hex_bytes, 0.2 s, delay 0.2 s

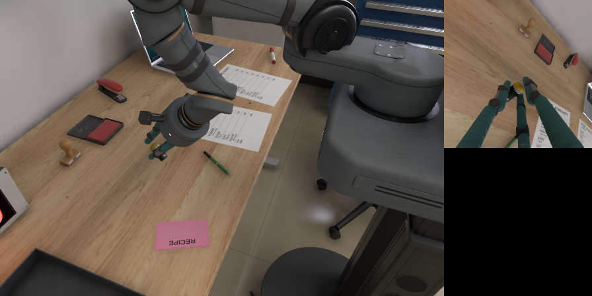R -169 567 629, -54 77 35, -64 -64 41, 34. Camera 669, 1 67 74, 100 -1 0

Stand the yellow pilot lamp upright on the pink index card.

9296EB6D86367AD845C18
